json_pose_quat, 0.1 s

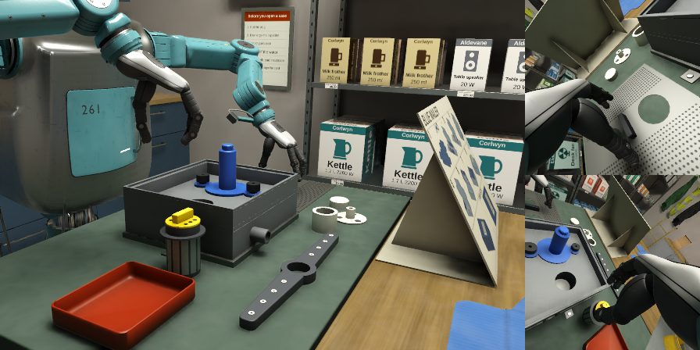R 456 -161 214, 0 0 -100, 86 51 0, 49, tips 15 15 125, 24 79 125, 6 79 125. L 451 290 48, 0 0 -100, -100 -1 0, 96, tips 15 12 123, 23 -105 125, 6 -95 126. Base. Camera 932 -725 348, -45 85 -26, 88 47 3
{"right": {"position": [0.456, -0.161, 0.214], "rotation": [0.002, 0.496, 0.868, -0.001], "gripper": 0.049, "thumb": [0.015, 0.015, 0.125], "index": [0.024, 0.079, 0.125], "middle": [0.006, 0.079, 0.125]}, "left": {"position": [0.451, 0.290, 0.048], "rotation": [0.001, -0.710, 0.704, 0.002], "gripper": 0.096, "thumb": [0.015, 0.012, 0.123], "index": [0.023, -0.105, 0.125], "middle": [0.006, -0.095, 0.126]}, "base": [0.000, 0.000, 0.000]}

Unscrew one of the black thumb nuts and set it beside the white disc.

{"left": {"thumb": [0.015, 0.013, 0.123], "index": [0.023, -0.106, 0.124], "middle": [0.006, -0.107, 0.125]}}
